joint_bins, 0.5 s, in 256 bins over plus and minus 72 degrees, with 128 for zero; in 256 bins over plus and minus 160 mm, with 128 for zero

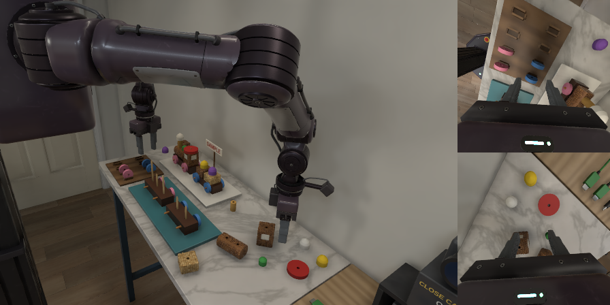R joints 92 48 -127 84 -55 5 -7, 500 -332 88, 0 -1 -100, -73 -69 0, 57. L joints 81 64 -111 115 -65 -15 67, 366 275 103, -1 0 -100, 94 33 -1, 50. Torso joints 856. Base. Camera 10 -756 604, 53 73 -43, 82 -57 4

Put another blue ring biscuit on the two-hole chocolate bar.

128 128 128 128 128 128 128 133 129 128 119 122 138 128 92 116 127 128 128 128
